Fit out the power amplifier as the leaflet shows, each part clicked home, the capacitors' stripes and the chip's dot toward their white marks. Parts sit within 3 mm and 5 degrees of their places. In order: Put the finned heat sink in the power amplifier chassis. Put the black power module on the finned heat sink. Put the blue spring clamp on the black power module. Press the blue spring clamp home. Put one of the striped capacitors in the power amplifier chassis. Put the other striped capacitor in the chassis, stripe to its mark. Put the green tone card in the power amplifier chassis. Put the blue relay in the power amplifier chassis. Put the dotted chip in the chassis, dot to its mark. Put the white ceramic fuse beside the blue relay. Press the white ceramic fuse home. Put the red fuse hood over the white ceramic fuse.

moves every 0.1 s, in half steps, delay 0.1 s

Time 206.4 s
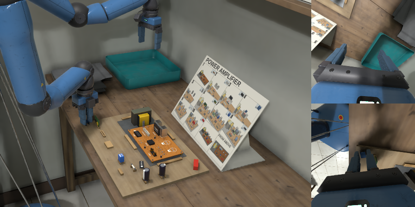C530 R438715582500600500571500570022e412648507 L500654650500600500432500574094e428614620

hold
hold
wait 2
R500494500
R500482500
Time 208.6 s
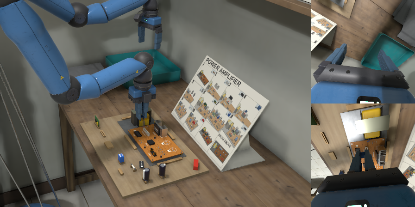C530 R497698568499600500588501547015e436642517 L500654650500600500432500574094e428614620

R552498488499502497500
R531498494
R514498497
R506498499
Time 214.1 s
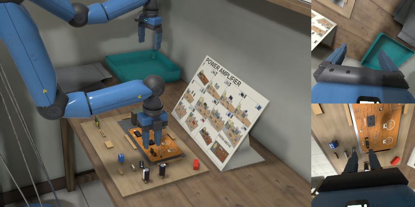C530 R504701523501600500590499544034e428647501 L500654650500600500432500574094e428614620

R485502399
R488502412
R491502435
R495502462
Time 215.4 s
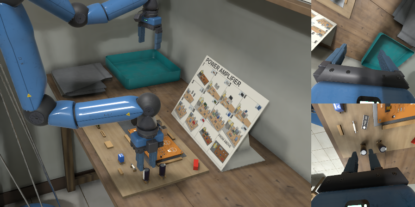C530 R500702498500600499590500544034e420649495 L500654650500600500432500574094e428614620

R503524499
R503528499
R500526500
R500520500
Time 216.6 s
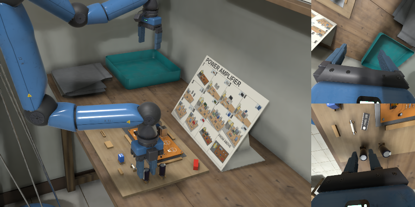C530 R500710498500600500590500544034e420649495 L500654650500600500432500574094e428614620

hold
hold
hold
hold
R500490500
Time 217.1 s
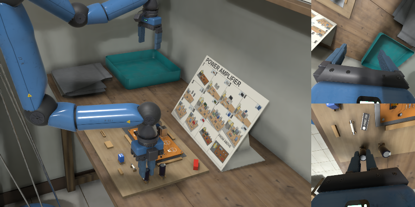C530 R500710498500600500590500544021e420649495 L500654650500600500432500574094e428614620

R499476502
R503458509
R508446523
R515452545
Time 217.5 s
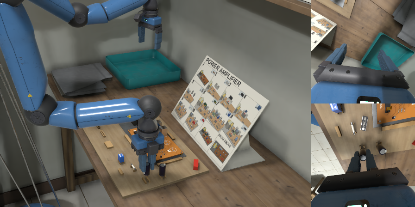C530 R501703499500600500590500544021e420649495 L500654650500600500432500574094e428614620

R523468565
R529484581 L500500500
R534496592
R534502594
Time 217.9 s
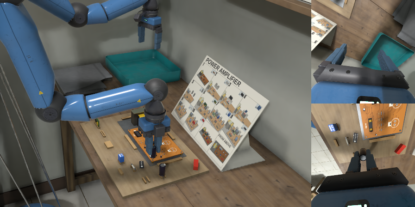C530 R506697515500600499590500544021e427647498 L499654650500600500432500574094e428614620

R534502594
R534504594
R534506592
R531512582
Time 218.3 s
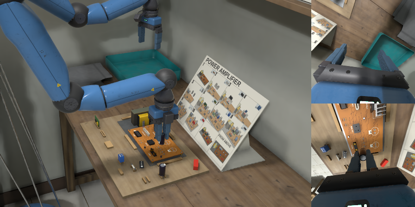C530 R514698536500600499590501544021e439643506 L500654650500600500432500574094e428614620

R525518569
R515518545
R506516519
R502510504
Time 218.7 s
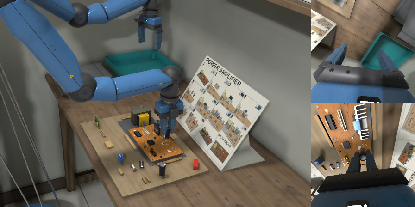C530 R519702549500600500590500544021e447638514 L500654650500600500432500574094e428614620

R500504500
R500504500
R500506500
hold
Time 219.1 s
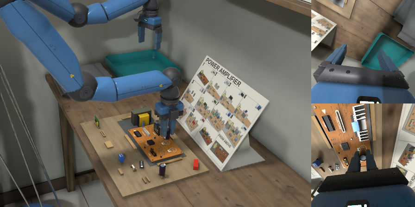C530 R519704549500600500590500544021e448638514 L499654650500600500432500574094e428614620

hold
hold
hold
R498504499
R498510499
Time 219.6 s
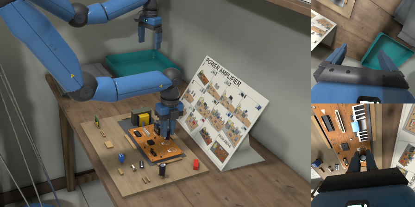C530 R519704549500600500590500544021e448638514 L500654650500600500432500574094e428614620

R498512499
R500510500
R500510500
R498508499
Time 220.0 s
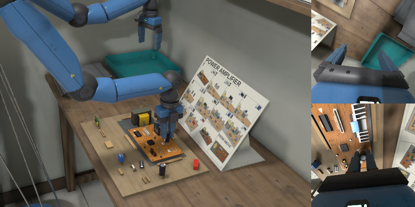C530 R519707549500600500590500544021e448638514 L500654650500600500432500574094e428614620

R498510499
R498514499
R498518499
R498520499
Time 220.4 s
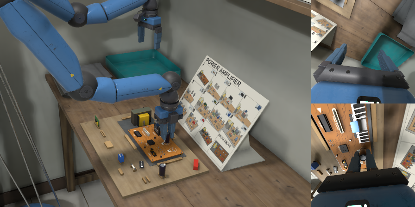C530 R519708549501600500590499544021e448637514 L499654650500600500432500574094e428614620

hold
hold
R498506499
R498500499500500500511
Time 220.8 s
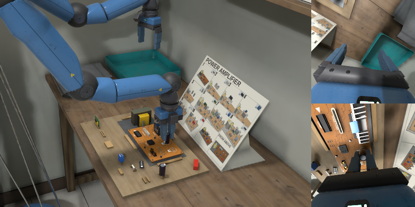C530 R519708549500600500590500544021e448637514 L499654650500600500432500574094e428614620

hold
hold
hold
hold
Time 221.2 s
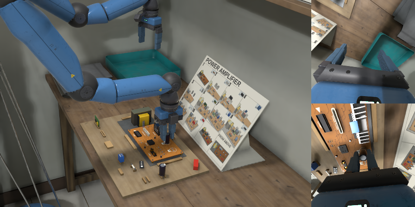C530 R519709549500600500590500544031e448638514 L500654650500600500432500574094e428614620

hold
hold
hold
R498474499
R498450496500500500503
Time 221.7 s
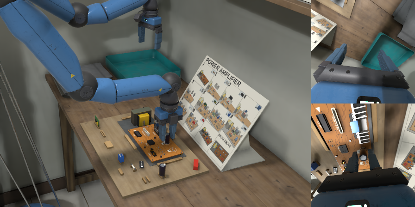C530 R519709549500600500590500544032e448638514 L500654650500600500432500574094e428614620

R497458483
R495478465
R492492441
R490498420
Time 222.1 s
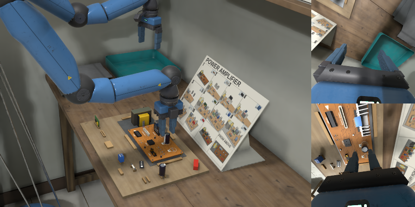C530 R518700545501600500590499544032e445639512 L499654650500600500432500574094e428614620

R489500410
R489502407
R487504406
R488506409
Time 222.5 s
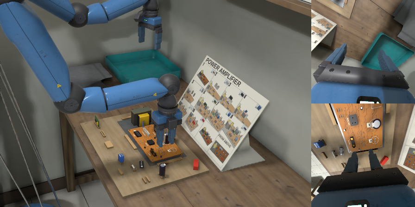C530 R516700526500600500590499544035e439643503 L500654650500600500432500574094e428614620

R490504420
R491502435
R494502457
R497502476
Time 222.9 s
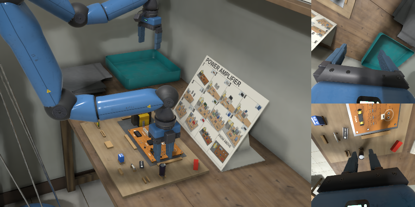C530 R514701508500600500590499544035e434645498 L499654650500600500432500574094e428614620

R498500489
hold
R499502497
R501506496
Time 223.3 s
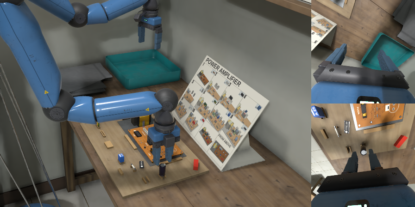C530 R513701505500600500590500544035e433646497 L500654650500600500432500574094e428614620

hold
R500500500
hold
hold
R502512501
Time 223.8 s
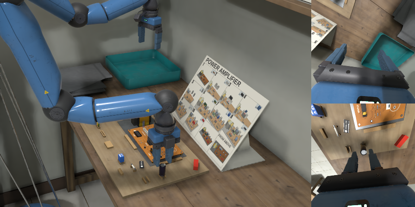C530 R513702504500600500590500544035e433646497 L500654650500600500432500574094e428614620

R502526501
R502528501500502500500
R500524500
R500518500
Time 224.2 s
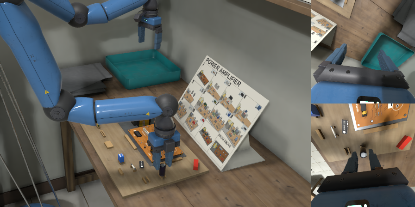C530 R514707504500600500590500544035e434645497 L500654650500600500432500574094e428614620

R500512500
R500506500
hold
hold
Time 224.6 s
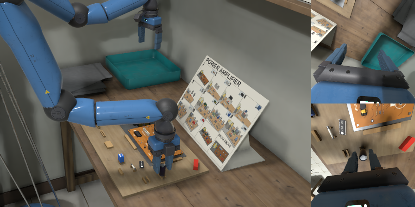C530 R514710504500600500590500543035e434645497 L500654650500600500432500574094e428614620

R500500500500500500466
hold
hold
hold
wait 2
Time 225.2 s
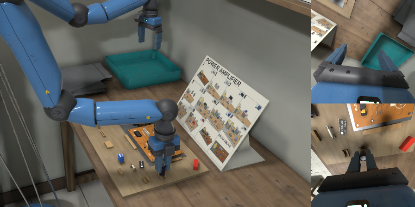C530 R514710504500600500590500543021e434645497 L500654650500600500432500574094e428614620

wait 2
R500488500
R501478503500496500500
R503478517500478500500
R508480530500456500500
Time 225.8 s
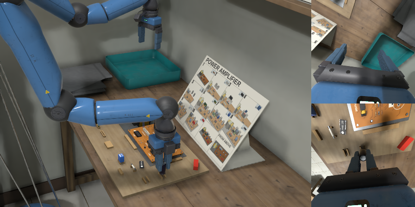C530 R514708505500600500590500544021e434645497 L500654650500600500432500574094e428614620

R510484534500434500500
R510490531500416500500
R509494528500408500500
R509494528500408500500
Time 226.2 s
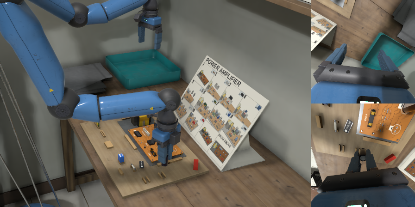C530 R516704512500600500558500581021e437644499 L500654650500600500432500574094e428614620

R509494528500408500500
R508494527500408500500
R508496527500408500500
R509496528500408500500
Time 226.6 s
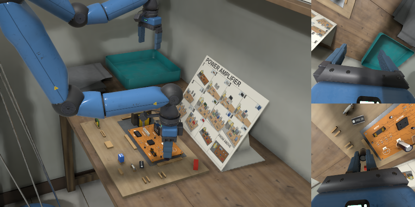C530 R518703518500600500491500600021e440643501 L500654650500600500432500574094e428614620

R509496528500408500500
R508496527500408500500
R508496527500408500500
R509496528500408500500
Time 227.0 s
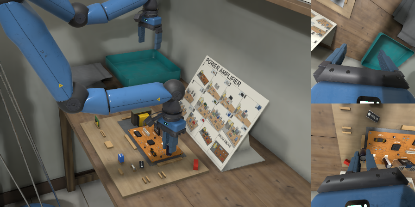C530 R520703524500600500428500569021e443642504 L500654650500600500432500574094e428614620

R508496527500410500500
R508496530500410500500
R509500533500408500500
R510500534500412500500
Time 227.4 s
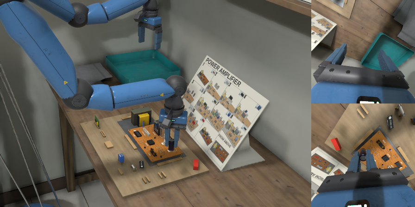C530 R522702531500600500400500505021e446640507 L500654650500600500432500574094e428614620

R510502531500438500500
R507506525500468500500
R504504515500486500500
R501502503
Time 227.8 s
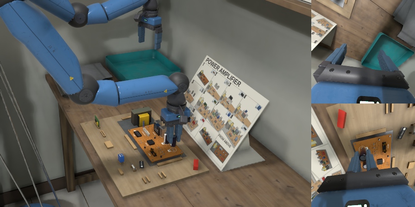C530 R524703538500600499409500458021e450638510 L500654650500600500432500574094e428614620

R498504499
R498506499
R500504500
hold
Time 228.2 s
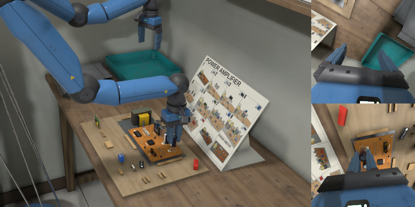C530 R524704538500600500410500457021e450637510 L500654650500600500432500574094e428614620

hold
hold
R498504499
R498508499
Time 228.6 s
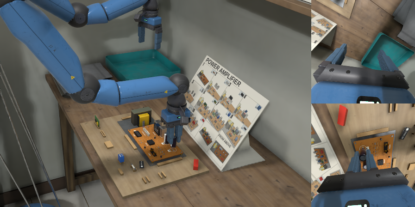C530 R525704538500600500410500457021e450637510 L500654650500600500432500574094e428614620

R500510500
R501510498
R500510500
R500510500
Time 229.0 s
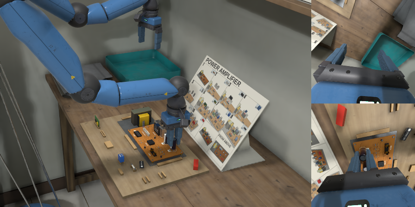C530 R525707538500600500410500457021e450637510 L500654650500600500432500574094e428614620

R500512500
R500514500
R500516500
R498518499
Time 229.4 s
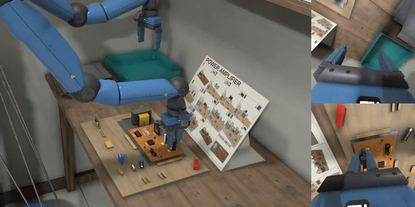C530 R525708538500600499410500457021e451637511 L499654650500600500432500574094e428614620

R498518499
hold
hold
R498506499
R498500499500500500511
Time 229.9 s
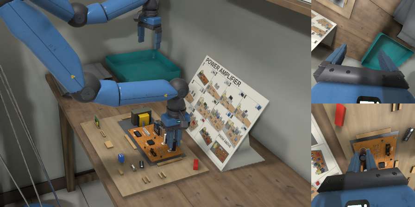C530 R525709538500600500410500457021e451637511 L499654650500600500432500574094e428614620

hold
hold
hold
R500498500
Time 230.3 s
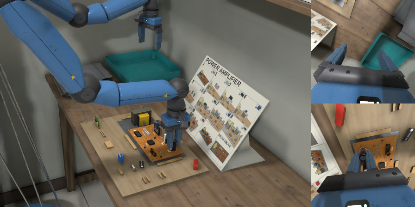C530 R525709538500600500410500457023e450637510 L500654650500600500432500574094e428614620

hold
hold
hold
R500474500
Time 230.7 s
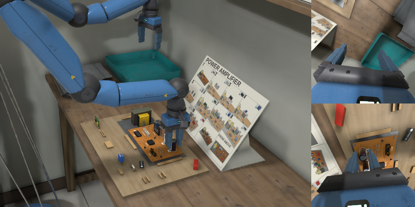C530 R525708538500600500410500457032e451637510 L500654650500600500432500574094e428614620

R496452502500500500496
R482460509
R462478520
R438492533
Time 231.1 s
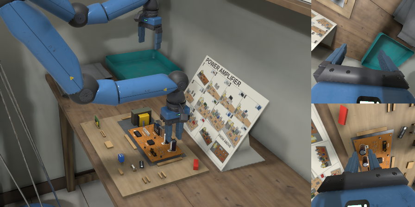C530 R523701539500600500410500457031e448638510 L500654650500600500432500574094e428614620

R419500543
R411504548
R410504549
R410506549
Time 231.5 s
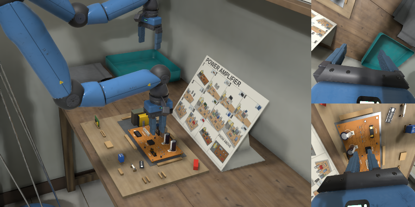C530 R507701548501600499410500457028e436643510 L500654650500600500432500574094e428614620

R407506550
R410506549
R410506549
R410506549
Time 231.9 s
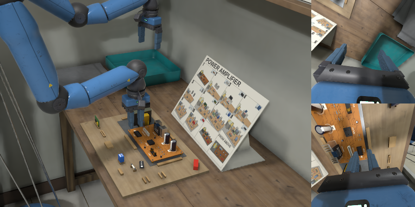C530 R486702559501600499410500457028e425647509 L500654650500600500432500574094e428614620

R410506549502498501500
R410506549
R410506549
R418506545
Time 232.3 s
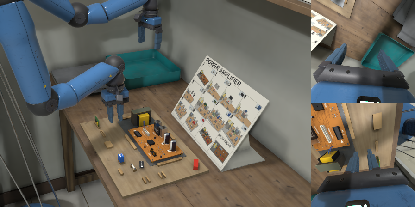C530 R466703570501600500410500456028e417648507 L500654650500600500432500574094e428614620

R429504539
R451502529
R470502518
R487502508
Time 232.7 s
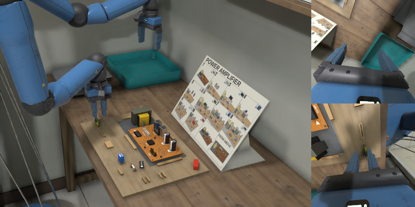C530 R451704579501600500410500456028e414648508 L499654650500600500432500574094e428614620

R496500502
R498502503
R498504503
R499504502
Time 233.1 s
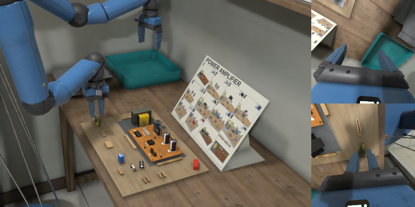C530 R449704580500600500410500456028e414648508 L500654650500600500432500574094e428614620

hold
hold
R500514500
R498528499
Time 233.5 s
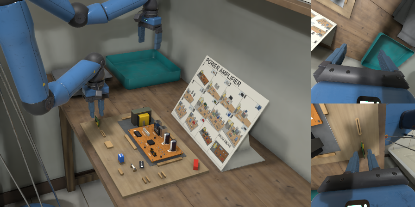C530 R449705581500600500410500456028e414648508 L499654650500600500432500574094e428614620

R498526499
R500518500
R500510500
hold
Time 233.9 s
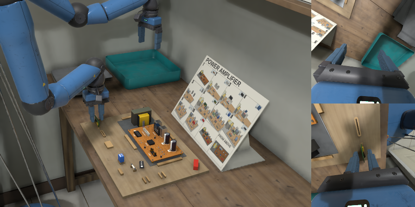C530 R449711581500600500410500456028e414648508 L500654650500600500432500574094e428614620

hold
R498498499500500500473
hold
R500500500
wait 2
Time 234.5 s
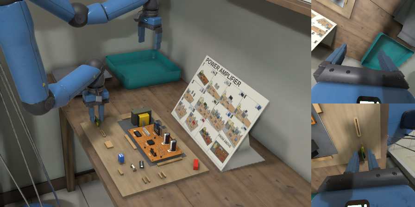C530 R449711581500600500410500456021e414648508 L500654650500600500432500574094e428614620

hold
hold
hold
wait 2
R498490499
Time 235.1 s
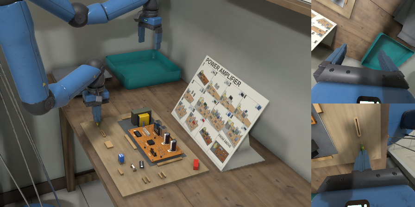C530 R449711581500600500410500456001e414648508 L500654650500600500432500574094e428614620

R503480499
R519476494
R541476487
R568478479
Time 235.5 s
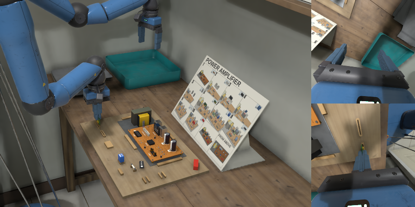C530 R450707580500600500410500456001e415648508 L499654650500600500432500574094e428614620

R590480472
R598484468
R599486469
R599486469
